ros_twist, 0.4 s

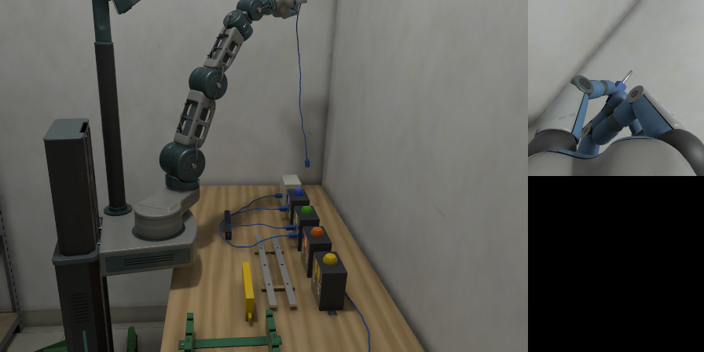R 625 404 833, 86 48 18, 49 -87 0, 10, tips 0 -15 158, -23 0 99, 0 14 158, 10 0 138. Base. Camera 7 -1229 770, 28 90 -34, 96 -28 4

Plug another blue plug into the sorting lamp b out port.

twist: {linear: {x: -0.201, y: 0.186, z: -0.057}, angular: {x: -0.02, y: 0.05, z: 0.09}}
gripper: {position: 0.000}
thumb: {thumb_x: 0.000, thumb_y: 0.000, thumb_z: 0.000}
index: {index_x: 0.000, index_y: 0.000, index_z: 0.000}
middle: {middle_x: 0.000, middle_y: 0.000, middle_z: 0.000}
ring: {ring_x: 0.000, ring_y: 0.000, ring_z: 0.000}
cmd_vel: {linear: {x: 0.000, y: 0.000}, angular: {z: 0.000}}
